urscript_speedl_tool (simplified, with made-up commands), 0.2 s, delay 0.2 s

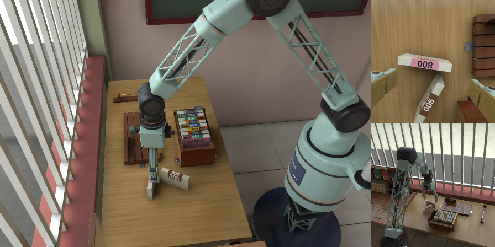R -90 1028 841, 2 100 1, 3 -1 100, 137. Base. Camera 1156, 2 69 72, 100 -2 0

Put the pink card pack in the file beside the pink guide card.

speedl(in_tool([0.010, -0.013, 0.039, 0.00, 0.00, 0.00]), a=5)
rq_move(56)
set_base([0.000, 0.000, 0.00])
